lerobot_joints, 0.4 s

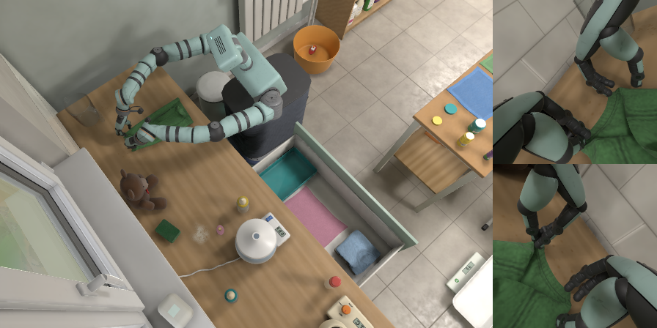R joints 112 41 -70 52 106 -80 43, 755 -106 290, -8 1 -100, 95 31 -7, 26, tips 10 20 104, 21 58 106, 2 58 106. L joints 120 29 -85 42 118 -62 36, 760 -15 295, -3 -17 -99, -92 38 -4, 0, tips 12 -38 101, 20 -41 105, 3 -39 104. Torso joints 97. Base. Camera 732 912 1883, -20 -32 -93, -82 57 -1
{"right_j1.pos": 112.4, "right_j2.pos": 41.2, "right_j3.pos": -69.7, "right_j4.pos": 52.2, "right_j5.pos": 106.3, "right_j6.pos": -80.2, "right_j7.pos": 42.6, "right_grip.pos": 32, "right_thumb_x.pos": 9.6, "right_thumb_y.pos": 19.6, "right_thumb_z.pos": 104.0, "right_index_x.pos": 20.8, "right_index_y.pos": 58.5, "right_index_z.pos": 106.2, "right_middle_x.pos": 2.5, "right_middle_y.pos": 58.2, "right_middle_z.pos": 105.7, "left_j1.pos": 120.2, "left_j2.pos": 28.9, "left_j3.pos": -85.0, "left_j4.pos": 41.6, "left_j5.pos": 118.3, "left_j6.pos": -61.8, "left_j7.pos": 36.5, "left_grip.pos": 0, "left_thumb_x.pos": 11.8, "left_thumb_y.pos": -38.2, "left_thumb_z.pos": 100.5, "left_index_x.pos": 20.4, "left_index_y.pos": -40.8, "left_index_z.pos": 105.2, "left_middle_x.pos": 3.0, "left_middle_y.pos": -39.2, "left_middle_z.pos": 104.2, "t1.pos": 96.7, "forward.pos": 0.0, "left.pos": 0.0, "turn_left.pos": 0.0}

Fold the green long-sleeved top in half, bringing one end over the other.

{"right_j1.pos": 111.2, "right_j2.pos": 41.2, "right_j3.pos": -70.0, "right_j4.pos": 53.1, "right_j5.pos": 105.2, "right_j6.pos": -79.1, "right_j7.pos": 43.0, "right_grip.pos": 32, "right_thumb_x.pos": 11.2, "right_thumb_y.pos": 20.0, "right_thumb_z.pos": 104.5, "right_index_x.pos": 18.8, "right_index_y.pos": 58.5, "right_index_z.pos": 105.2, "right_middle_x.pos": 3.5, "right_middle_y.pos": 59.1, "right_middle_z.pos": 105.8, "left_j1.pos": 120.2, "left_j2.pos": 28.9, "left_j3.pos": -85.0, "left_j4.pos": 41.6, "left_j5.pos": 118.3, "left_j6.pos": -61.7, "left_j7.pos": 36.5, "left_grip.pos": 1, "left_thumb_x.pos": 10.4, "left_thumb_y.pos": -35.6, "left_thumb_z.pos": 101.1, "left_index_x.pos": 20.0, "left_index_y.pos": -41.0, "left_index_z.pos": 105.3, "left_middle_x.pos": 2.2, "left_middle_y.pos": -41.0, "left_middle_z.pos": 104.8, "t1.pos": 96.6, "forward.pos": 0.1, "left.pos": 0.0, "turn_left.pos": 0.0}
